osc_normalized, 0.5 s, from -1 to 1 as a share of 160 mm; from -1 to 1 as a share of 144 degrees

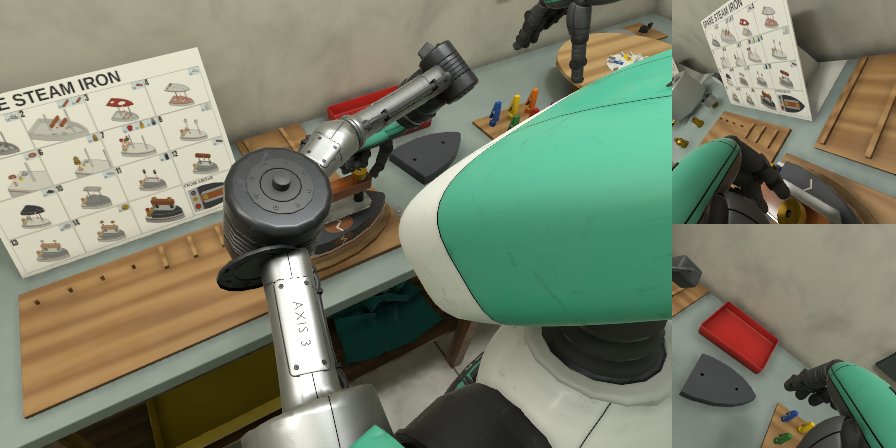R 381 -417 303, 0 0 -100, 98 -21 0, 96, tips 15 -12 123, 21 106 124, 4 106 125, -13 107 122, -28 104 102. L 500 -141 152, 4 4 -100, -71 -70 -5, 19, tips 15 -23 124, 15 -70 125, 6 -44 71, -10 -40 62, -21 -39 57. Base. Camera 73 240 655, 53 -40 -75, -63 -78 -2

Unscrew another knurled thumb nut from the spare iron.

[0.000, 0.000, 0.000, 0.000, 0.000, 0.000, -1.00, 0.000, 0.000, 0.000, 0.000, 0.000, 0.000, 0.000, 0.000, 0.000, 0.000, 0.000, 0.000, 0.000, 0.000, 0.000, 0.004, 0.004, 0.000, -0.001, 0.000, -0.430, 0.60, 0.000, 0.000, 0.000, 0.000, 0.000, 0.000, 0.001, 0.002, 0.027, 0.000, 0.001, 0.016, 0.001, 0.002, 0.008, 0.000, 0.000, 0.000]
